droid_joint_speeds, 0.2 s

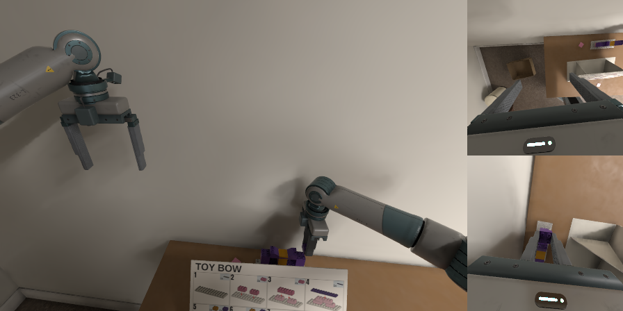R joints 62 38 -72 90 -112 91 -39, 641 -253 904, 0 -2 -100, -100 5 0, 30. L joints 98 47 -70 96 -81 115 -128, 599 313 1278, 0 0 -100, 0 -100 0, 128. Torso joints 819. Base. Camera 148 2 1569, 86 1 -50, 2 -100 0

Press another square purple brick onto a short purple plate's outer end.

[-0.01, -0.05, -0.01, -0.03, -0.01, 0.00, 0.07, 1.00, 0.00, 0.00, 0.00, 0.00, 0.00, 0.00, 0.00, 0.00, 0.000, 0.000, 0.000, 0.00]
